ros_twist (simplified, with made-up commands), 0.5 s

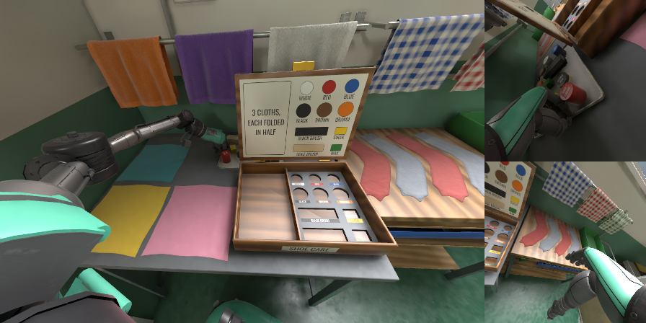R 404 -379 339, 0 0 -100, 100 0 0, 96, tips 15 -12 123, 21 106 124, 4 106 125, -13 107 122, -28 104 102. L 610 405 20, 21 6 -98, -44 90 -4, 0, tips 15 -41 123, 21 -55 125, 4 -55 125, -12 -48 121, -27 -52 109. Base. Head 26 35. Camera 138 37 491, 65 36 -67, 43 -90 -6

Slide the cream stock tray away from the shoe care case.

right_twist: {linear: {x: 0.000, y: 0.000, z: 0.000}, angular: {x: 0.00, y: 0.00, z: 0.00}}
right_gripper: {position: 0.096}
right_thumb: {thumb_x: 0.000, thumb_y: 0.000, thumb_z: 0.000}
right_index: {index_x: 0.000, index_y: 0.000, index_z: 0.000}
right_middle: {middle_x: 0.000, middle_y: 0.000, middle_z: 0.000}
right_ring: {ring_x: 0.000, ring_y: 0.000, ring_z: 0.000}
right_little: {little_x: 0.000, little_y: 0.000, little_z: 0.000}
left_twist: {linear: {x: -0.022, y: 0.066, z: 0.002}, angular: {x: 0.02, y: -0.03, z: 0.00}}
left_gripper: {position: 0.000}
left_thumb: {thumb_x: 0.002, thumb_y: -0.008, thumb_z: -0.004}
left_index: {index_x: -0.001, index_y: 0.005, index_z: -0.001}
left_middle: {middle_x: 0.000, middle_y: 0.002, middle_z: 0.000}
left_ring: {ring_x: 0.000, ring_y: 0.000, ring_z: 0.000}
left_little: {little_x: 0.000, little_y: 0.000, little_z: 0.000}
cmd_vel: {linear: {x: 0.000, y: 0.000}, angular: {z: 0.000}}
head: {pan: 0.00, tilt: 0.00}
